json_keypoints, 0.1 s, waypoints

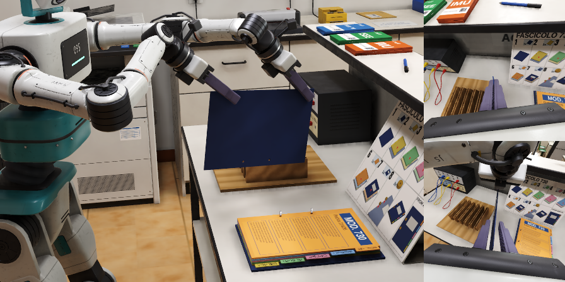R 539 27 306, 62 41 -67, 52 -85 -4, 24. L 732 146 276, 53 35 -77, 52 -85 -3, 2. Base. Camera 745 -1694 786, -14 93 -33, 99 14 -4
{"right": {"points": [464.2, -22.6, 386.8, 526.9, 45.5, 307.3, 550.2, 7.7, 305.7]}, "left": {"points": [668.5, 103.3, 368.5, 738.0, 136.5, 275.8, 726.5, 155.3, 276.6]}, "base": [0.0, 0.0, 0.000]}

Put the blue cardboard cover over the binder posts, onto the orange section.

{"right": {"points": [464.6, -22.5, 387.8, 533.6, 34.8, 307.5, 544.1, 17.4, 306.6]}, "left": {"points": [668.7, 103.2, 369.7, 737.3, 137.0, 276.7, 726.9, 154.1, 277.4]}, "base": [-0.1, 0.0, 0.000]}
